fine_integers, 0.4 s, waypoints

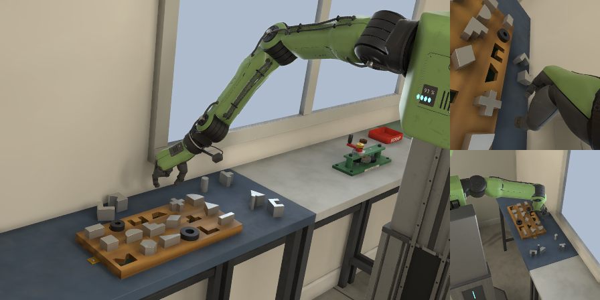R 221 -660 83, -20 -32 -93, 90 -43 -4, 26, tips 14 19 124, 15 75 125, 6 43 74, -10 40 66. Camera 1193 445 786, -68 -63 -37, -71 70 12
22121,-65962,8340,24675,15783,-5136,2571,1446,1858,12423,1495,7511,12541,619,4347,7370,-984,4006,6600

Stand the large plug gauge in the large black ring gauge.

8833,-68995,8374,26349,13413,-5391,2585,1454,1833,12424,1491,7494,12538,617,4345,7311,-984,4005,6610
